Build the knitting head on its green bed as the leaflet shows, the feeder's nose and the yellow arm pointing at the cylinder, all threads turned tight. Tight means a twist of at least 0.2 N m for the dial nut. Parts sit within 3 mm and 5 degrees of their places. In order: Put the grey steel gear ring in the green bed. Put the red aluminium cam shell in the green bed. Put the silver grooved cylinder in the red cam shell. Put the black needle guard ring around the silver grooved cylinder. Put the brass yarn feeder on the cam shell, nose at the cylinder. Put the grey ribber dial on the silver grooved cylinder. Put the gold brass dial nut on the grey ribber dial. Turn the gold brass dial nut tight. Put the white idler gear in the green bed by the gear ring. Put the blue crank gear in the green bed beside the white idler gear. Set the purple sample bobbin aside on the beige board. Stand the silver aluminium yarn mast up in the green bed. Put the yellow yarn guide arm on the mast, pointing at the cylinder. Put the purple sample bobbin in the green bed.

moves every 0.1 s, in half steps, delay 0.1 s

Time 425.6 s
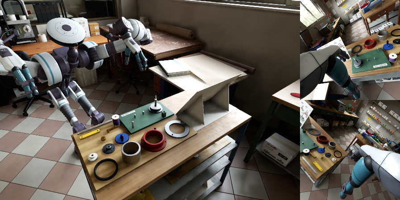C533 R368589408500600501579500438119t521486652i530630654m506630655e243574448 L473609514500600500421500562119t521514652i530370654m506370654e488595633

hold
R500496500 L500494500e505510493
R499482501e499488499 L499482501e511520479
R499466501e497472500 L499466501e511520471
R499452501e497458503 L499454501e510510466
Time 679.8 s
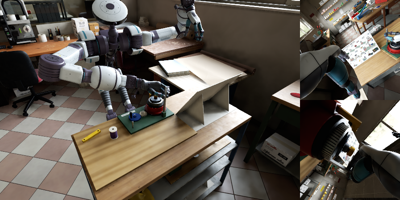C533 R521639469556504417583501556004t521544653i529568654m506569654e372591458 L575579577500600499451500587119t521514652i530370654m506370654e571594690

R498512499
R500512500
R500500500t503518494i500488496m500494498
hold
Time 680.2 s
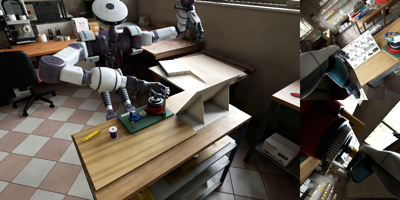C533 R521640469556503417583501556005t520544653i529568654m506569654e371592458 L575579577500600499451501587119t521514652i530370654m506370654e571594690

hold
hold
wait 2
Rt503515496i500490497m500496498
R501500498t501506499i500496499m500498500
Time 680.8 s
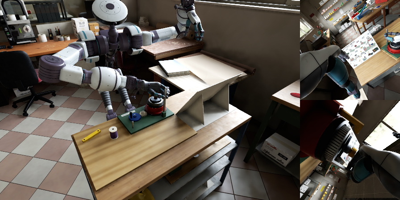C533 R521640469556503417583501556005t521544653i529568655m506569655e371592458 L575579577500600499451500587119t521514652i530370654m506370654e571594690

Rt500500499i500501500m500501500
Rt500500499
Rt500500499i500501500
Rt500499500i500501500m500501500
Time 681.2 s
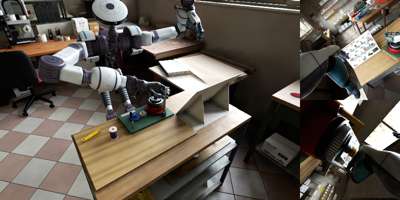C533 R521640469556504417583501556008t520541653i529570655m506570655e371592458 L575579577500600499451500587119t521514652i530370654m506370654e571594690

Rt500498500i500503500m500503500
Rt500494500i500508499m500508499
Rt501492501i500510500m500510500
Rt501494501i500508500
Rt501498500
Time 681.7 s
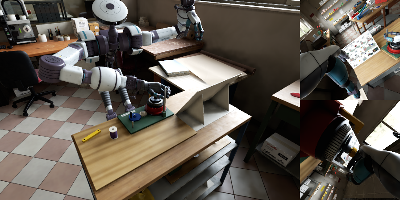C533 R521640469556504417583501556024t521535653i530579655m506579654e371592458 L575579577500600499451500587119t521514652i530370654m506370654e571594690

Rt500501500
R499500502t500501500
R485494513
R471484524t500499500i500501500m500501500
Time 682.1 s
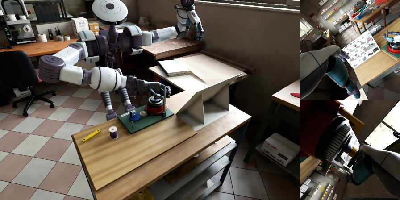C533 R521640469556504417583501556026t521534653i530581655m506581655e371592458 L575579577500600499451500587119t521514652i530370654m506370654e571594690

R467466524502502501500t500496500i500505500m500505500e480470504
R471454515504504502500t500495500e482456505 Le500500500
R468466498511512505500e484454506
R460486486517522510500
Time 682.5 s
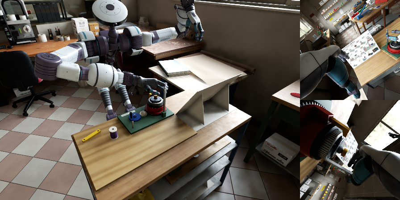C533 R514633473554505416584501555035t521530653i530586655m506585655e366584459 L575579577500600499451501587119t521514652i530370654m506370654e570594690

R451514482523528513500
R448516478525528512500e486472507
R449516477526528510500e486474507 Le504506495
R448516478526528510500e484476506
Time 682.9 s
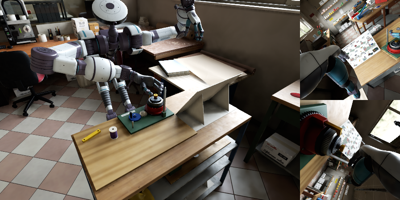C533 R504636469538523410592500539036t521530653i530586655m506586655e363579460 L575580577500600499451500587119t521514652i530370654m506370654e571595690

R449508477527530508500
R445520477527530508500
R447514476526528505500
R448516474526528505500e475488506
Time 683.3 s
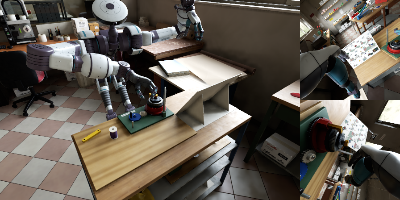C533 R492639464518541411598500520036t521529653i530586655m506586655e358577461 L575579577500600499451501587119t521514652i530370654m506370654e571595690

R448516474527528504500e472486507
R448516474528530502500
R447514476529530500500
R448514474529528500500
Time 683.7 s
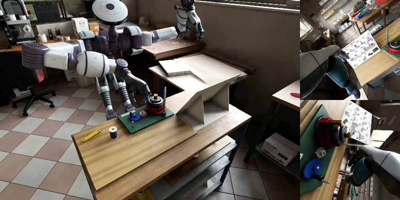C533 R480643459500558418600500500036t521529653i530586655m506586655e351576463 L575579577500600499451500587119t521514652i530370654m506370654e571595690

R446516473528528497500e455502508
R445518470526528497500
R445516472527528495500
R445518472527528495500
